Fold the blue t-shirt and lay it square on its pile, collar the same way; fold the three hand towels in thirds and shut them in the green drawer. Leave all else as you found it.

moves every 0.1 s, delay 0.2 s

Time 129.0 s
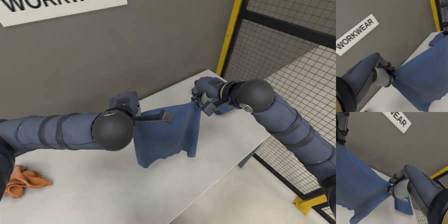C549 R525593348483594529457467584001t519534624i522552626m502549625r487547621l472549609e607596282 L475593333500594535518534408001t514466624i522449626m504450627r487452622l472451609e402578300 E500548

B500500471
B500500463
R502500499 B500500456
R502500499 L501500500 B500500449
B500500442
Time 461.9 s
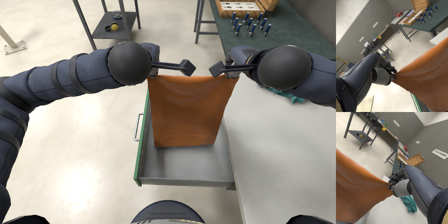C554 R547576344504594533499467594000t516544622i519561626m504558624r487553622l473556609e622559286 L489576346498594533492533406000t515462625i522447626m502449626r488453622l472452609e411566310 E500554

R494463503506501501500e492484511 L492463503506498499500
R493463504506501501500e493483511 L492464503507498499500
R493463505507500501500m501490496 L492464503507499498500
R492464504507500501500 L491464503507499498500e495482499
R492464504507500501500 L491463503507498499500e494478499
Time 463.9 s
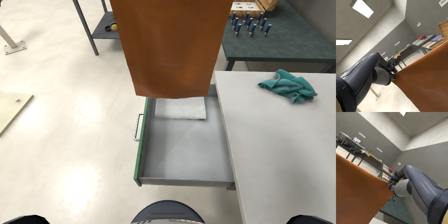C554 R530514354500574567500433574000t516545622i519561626m504559625r487553622l473555609e602532304 L472514354500574567500567426000t515462625i522447626m502449626r488453622l472452609e403538307 E500554

B500500499
B500500495
B500500489
B500500482
B500500475
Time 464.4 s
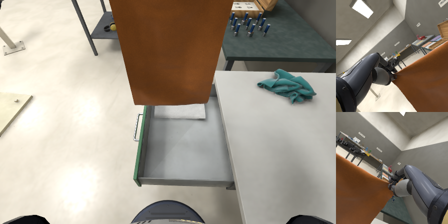C554 R530514354500574567500433574000t516545622i519561626m504559625r487553622l473555609e602532304 L472514354500574567500567426000t515462625i522447626m502449626r488453622l472452609e403538307 E500554

B500500469
B500500463
R501499499 B500500457
L501500500 B500500452
R502500499 B500500447
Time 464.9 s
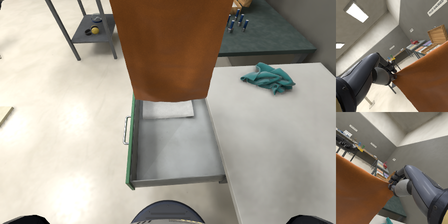C554 R530514354500574567500433574000t515545622i519561626m504559625r487553622l473555609e601532305 L472514354500574567500567426000t515462625i522447626m502449626r488453622l472452609e402538305 E500554

B500500442
L501499499 B500500437
L501499499 B500500433
B500500429
B500500426
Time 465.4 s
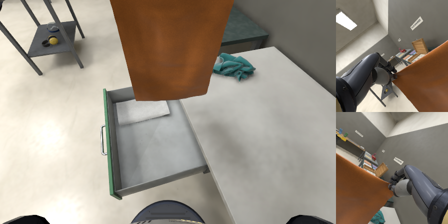C554 R531514354500574567500433574000t515545622i519561626m504559625r487553622l473555609e603532303 L472514354500574567500567426000t515462625i522447626m502449626r488453622l472452609e404538307 E500554

Ri500477490 B500500423
B500500421
R501499499 B500500418
B500500417
L501500499 B500500416
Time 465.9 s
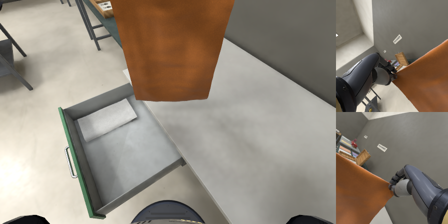C554 R531514354500574567500433574000t514545622i516560625m504559625r487553622l473555609e600532306 L472514354500574567500567426000t516462625i522447626m502449626r488453622l472452609e401538304 E500554

Lt505461478 B500500416
B500500416
B500500417
B500500418
B500500419
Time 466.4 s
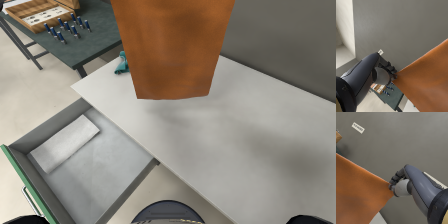C554 R531514354500574567500433574000t514545622i516560625m504560626r487553622l473555609e600532306 L472514354500574567500567426000t516462625i522447626m502449625r488453622l472452609e401538304 E500554

B500500421
B500500425
B500500428
L499499499 B500500431
B500500435
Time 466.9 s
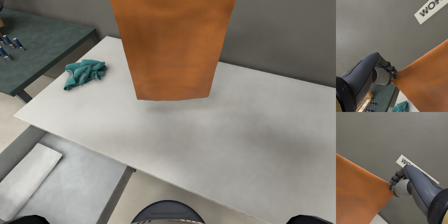C554 R531514354500574567500433574000t513545622i516560625m504560626r487553622l473555609e600532306 L472514354500574567500567426000t516462625i522447626m502450625r488453622l472452609e401538304 E500554

R499500500 B500500440
B500500445
B500500450
B500500456
B500500462
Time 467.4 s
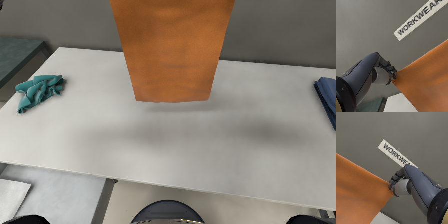C554 R531514354500574567500433574000t513545622i516560625m504560626r487553622l473555609e601532305 L472514354500574567500567426000t516462625i522447626m503450625r488453622l472452609e402538305 E500554

L498500500 B500500467
B500500473
B500500480
R498499500 B500500487
L498500499 B500500493
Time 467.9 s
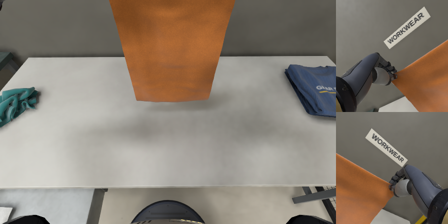C554 R531514354500574567500433574000t513545622i516560625m504560626r487553622l473555609e602532304 L472514354500574567500567426000t517462625i522447627m503450625r488453622l472452609e403538306 E500554

hold
hold
hold
hold
hold
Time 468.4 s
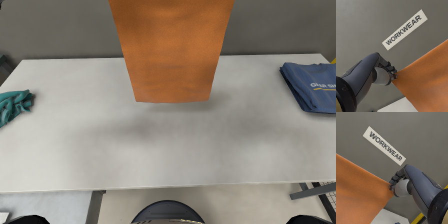C554 R530514354500574567500433574000t513545622i516560625m504560626r487553622l473555609e603532304 L472514354500574567500567426000t517462625i522447627m503450625r488453622l472452609e403538307 E500554

hold
hold
hold
hold
hold
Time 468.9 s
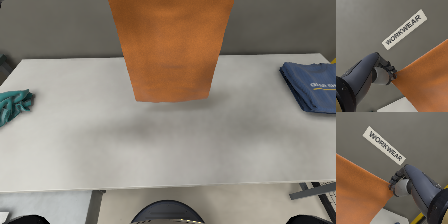C554 R530514354500574567500433574000t513545622i516560625m504560626r487553622l473555609e602532304 L472514354500574567500567426000t517462625i522447627m503450625r488453622l472452609e403538307 E500554

hold
hold
hold
hold
R499500508 L499500507
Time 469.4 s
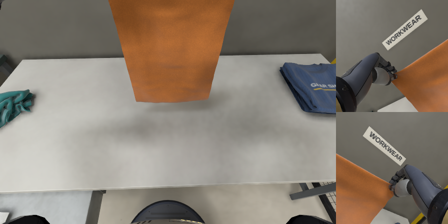C554 R530514354500574567500433574000t513545622i516560625m504560626r487553622l473555609e602532304 L472514354500574567500567426000t517462625i522447627m503450625r488453622l472452609e403538307 E500554

R498500517501500500500 L498500516501500500500
R497502527 L496501525501499500500
R495502533502499500500 L495502531502499500500
R495502534 L494503533
R495503533502499500500 L494503531502499500500
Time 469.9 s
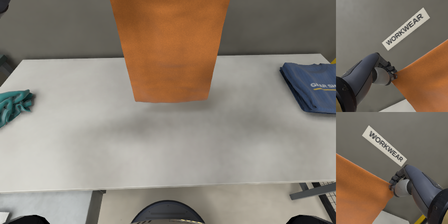C554 R529514363500574567499433574000t513545622i516560625m504560626r487553622l473555609e601533305 L470514362500574568501568426000t517462625i522447627m503450625r488453622l472452609e403540307 E500554

R496503532e495504504 L495503530
R497504532502499501500 L496504530502499500500
R497504531503499501500 L497504530502499500500e501504501
R497505531 L497505530502499500500
R498506531502500500500 L497505529502499500500
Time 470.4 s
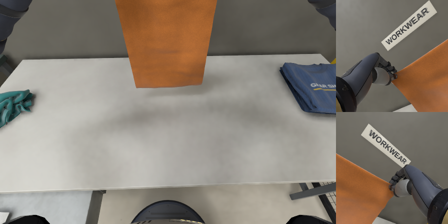C554 R526516381498572569498431572000t513545622i516560625m504560626r487553622l473555609e597536308 L468516380498572570502570428000t517462625i522447627m503450625r488453622l472452609e404544308 E500554

R498506530502499500500 L497506529502500500500
R499507530502499500500 L498507529502500500500
R500509531503500500500e492504504 L499509530503499500500
R500513533 L499512532
R499516534502500501500 L499516534502500500500e508506504
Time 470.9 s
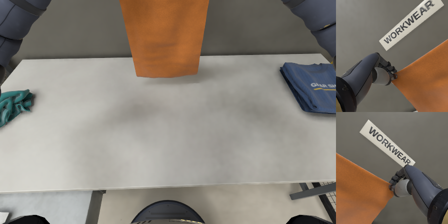C554 R525520399498570572497428570000t513545622i516560625m504560626r487553622l473555609e591540311 L466519397498570572502572430000t517462625i522447627m503450625r488453622l472452609e408546310 E500554

R499519530502500501500 L498520531
R499522524502500500500 L499522524502500500500
R500522513501500500500 L500522513501500500500
R501522502499500500500 L500523502499500500500
R501524491497500500500 L500524491497500500500
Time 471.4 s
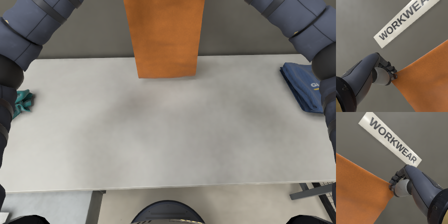C554 R525530414498568573497427568000t513545622i516560625m504560626r487553622l473555609e585544314 L466530412497568574502574432000t517462625i522447627m503450625r488453622l472452609e412550312 E500554

R501526483496500500500 L500526483496500500500
R501527478495500500500e514511494 L500526478495500500500
R501526476494501500500e515507493 L501526476495500500500
R501525477494501500500 L501525477494500499500
R501523478493500500500 L500523477493500500500e489506493
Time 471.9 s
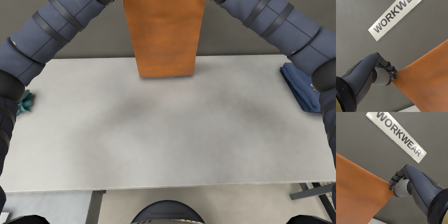C554 R525544407497573569497431573000t513545622i516560625m504560626r487553622l473555609e590552312 L466544405497572569502569428000t517462625i522447627m503450625r488453622l472452609e409558310 E500554

R501521477493500500500 L500521477492500500500e490503494
R501520476493500499500 L501521476492500500500e491505494
R501520475492500499500 L501520475492500500500e492506494
R501520474492500500500t507531482 L501519475493500500500e492505494
R501519474492500500500 L501520475493500500500
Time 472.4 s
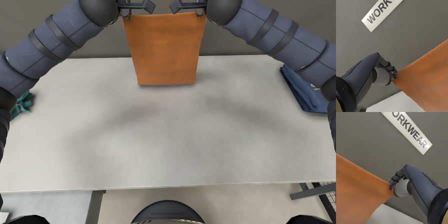C554 R526557394498580559497441580000t513545622i516560625m504560626r487553622l473555609e596556309 L467557392498581559503559419000t517462625i522447627m503450625r488453622l472452609e403562306 E500554

R501519475492500500500 L501519474492500500500
R501519475492500500500 L500519475492500500500
R501520475493500499500 L500520475492500500500
R501521476492500499500 L501520476492500500500
R501521476492500500500 L501521476492500500500
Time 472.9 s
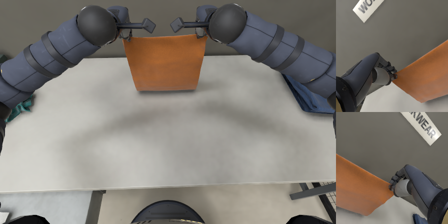C554 R526568379498588547497453588000t513545622i516560625m504560626r487553622l473555609e600559306 L467568378498588548503548412000t517462625i522447627m503450625r488453622l472452609e399566303 E500554

R501520476492500500500e507502495 L501521476492500500500
R501520476492500499500 L501520476492500500500
R501520476492500499500 L501520475492500500500e495504495
R500521476492500500500 L500521476492500500500e493504494
R500520476492500500500 L500521476492500500500
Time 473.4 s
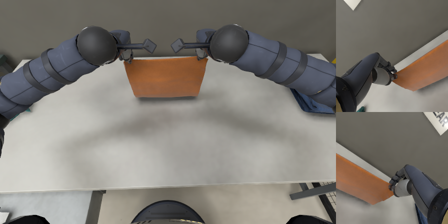C554 R527580366499594534497466594000t513544622i516560625m504560626r487553622l473555609e604562303 L468580364499594535503535406000t517462625i522447626m502450625r488453622l472452609e397570300 E500554

R501521476492500500500 L501520476492500500500
R501521476493500500500 L501520476492500499500
R501520475493500499500 L501520476492500500500
R501520475492500499500 L500521476492500500500
R501521476491500500500 L500521476492500500500
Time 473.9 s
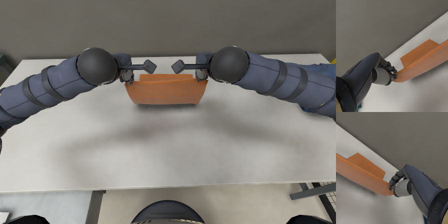C554 R527592352499598521497479598000t513544622i516559625m504560626r487553622l473555609e606566300 L468592350500598521503521402000t517462625i522447626m502450625r488453622l472452609e394574296 E500554

R501521476492500500500 L501521475492500500500
R501520476492500499500 L501520476492500500500i496526487
R501520476492500499500e503506496 L501520476492500500500
R501521476492500500500e503505495 L501521475492500500500
R501521475492500500500 L501521475492500500500
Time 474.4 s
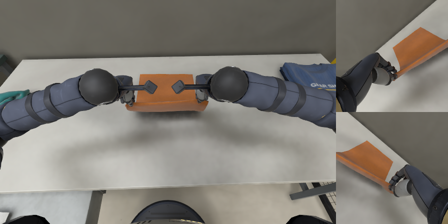C554 R527603338500600506496494600000t513544622i516559625m504560626r487553622l473555609e607571298 L468603336500600506504506400000t517462625i522447626m502450625r488453622l472452609e393579293 E500554

R501520475492500500500 L500520476492500500500e497506493
R500520476492500500500 L500520476492500500500e496506493
R500521476492500499500 L501520476492500500500
R501521475492500499500 L501521475492500500500
R501520475492500500500 L501521475492500499500
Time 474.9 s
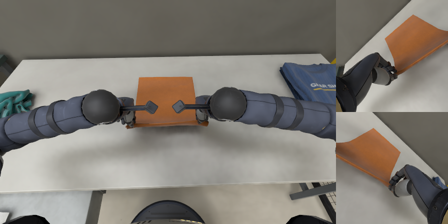C554 R528616322500599490497510599000t513544622i516559625m504560625r487553622l473555609e609577294 L469616320500599490504490401000t517462625i522447626m502450625r488453622l472452609e392585288 E500554

R501520475492500500500 L501520475492500500500
R501519476492500500500 L501519476492500500500
R501515481494500499500 L500516481494500500500
R500511487496500499500 L500511488496500500500
R500505494498500500500 L500505494
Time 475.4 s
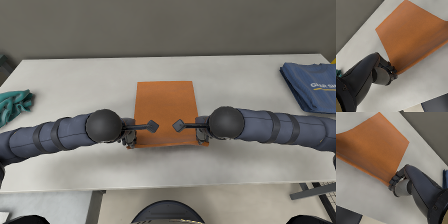C554 R528626310501597477497523597000t513544622i516559625m504559625r487553622l473555609e610582291 L469626308501597477504477403000t517462625i522447626m502450625r488453622l472452609e391589284 E500554

hold
R500500500 L500500500499500500500
hold
L500499500
hold
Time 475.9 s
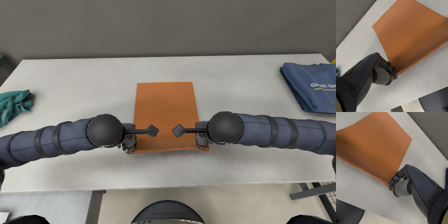C554 R528628307501597475497525597000t513544622i516559625m504559625r487553622l473555609e609583290 L469628306501597474504474404000t517462625i522447626m502450625r488453622l472452609e391591282 E500554

hold
R501499500
hold
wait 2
R500498505501500500500 L500498505502501500500
R500496510503500500500 L500496511504501500500
